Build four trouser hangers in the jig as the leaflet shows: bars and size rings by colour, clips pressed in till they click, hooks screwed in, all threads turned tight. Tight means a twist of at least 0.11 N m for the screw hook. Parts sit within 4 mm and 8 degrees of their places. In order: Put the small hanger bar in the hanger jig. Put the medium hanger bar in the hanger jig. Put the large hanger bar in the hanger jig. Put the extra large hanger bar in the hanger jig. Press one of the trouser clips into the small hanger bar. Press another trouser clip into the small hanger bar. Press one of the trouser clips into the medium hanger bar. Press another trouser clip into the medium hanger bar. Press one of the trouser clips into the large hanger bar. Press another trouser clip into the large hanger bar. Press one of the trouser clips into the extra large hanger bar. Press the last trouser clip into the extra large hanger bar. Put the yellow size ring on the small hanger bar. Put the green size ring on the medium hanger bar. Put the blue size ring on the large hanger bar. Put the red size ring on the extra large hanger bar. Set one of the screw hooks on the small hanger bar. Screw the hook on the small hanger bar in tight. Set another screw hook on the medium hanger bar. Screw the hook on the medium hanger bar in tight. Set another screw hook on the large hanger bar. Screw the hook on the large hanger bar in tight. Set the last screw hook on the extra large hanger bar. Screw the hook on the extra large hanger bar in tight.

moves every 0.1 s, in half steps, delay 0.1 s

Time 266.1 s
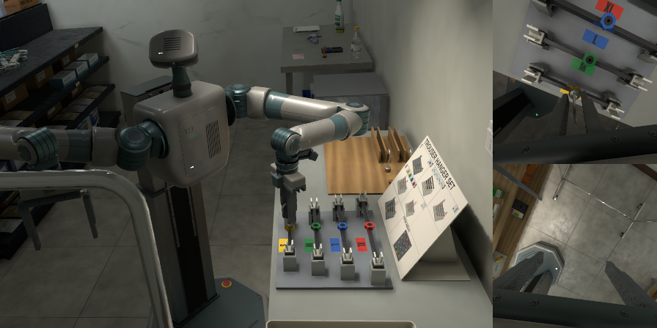C527 R373675497500600500403500474128e304621546 L517715562500600500546500411009e577659622

hold
L499498501500508500500
L499498501500546500500
L500498503500590500500
L500500503500620500500
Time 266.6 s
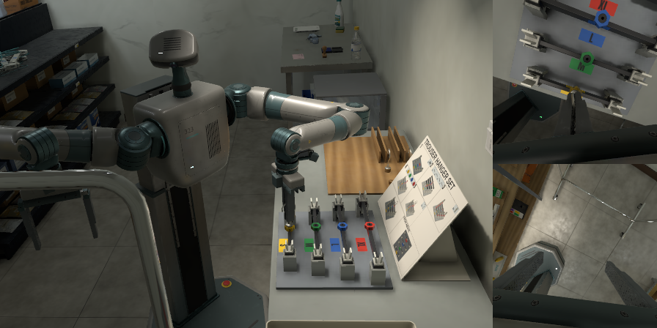C527 R373675497500600500403500474128e304621546 L517715562500600500539500408003e577659622

L500500503500632500500
L500500503500636500500
L500500503500636500500
L500500503500636500500
L500500503500636500500
